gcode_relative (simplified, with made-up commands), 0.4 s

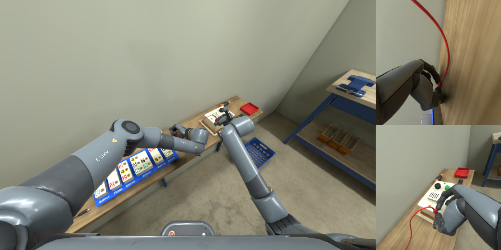R 615 -163 117, 40 59 -70, 72 -67 -15, 0, tips 17 34 109, 25 54 109, 6 45 63, -14 44 56. L 592 95 6, -8 73 -68, -93 -30 -20, 0, tips 17 -34 108, 25 -57 109, 6 -44 75, -13 -40 67. Base. Head 0 48. Camera 128 0 625, 67 0 -74, 0 -100 0

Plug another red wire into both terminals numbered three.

T2 G91 G1 X-0.1 Y-0.2 Z0.4
T2 M100 (thumb) 1.0 -9.3 -4.1
T2 M100 (index) -1.0 8.3 -4.8
T2 M100 (middle) 0.0 0.0 -4.2
T2 M100 (ring) 0.3 0.2 -4.1
